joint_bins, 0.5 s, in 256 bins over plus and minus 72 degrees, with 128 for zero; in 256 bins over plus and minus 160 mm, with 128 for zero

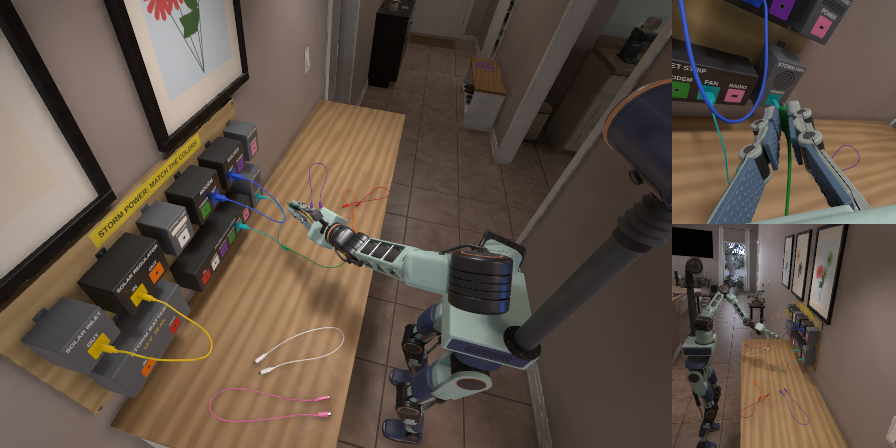R joints -70 53 -68 132 -137 29 -21, 594 -77 292, 80 -56 -22, -29 -68 67, 10. Torso joints 443. Base. Camera 335 625 992, 13 -69 -71, -97 -25 7

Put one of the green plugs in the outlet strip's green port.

146 140 149 107 112 127 133 0 128 128 128 128
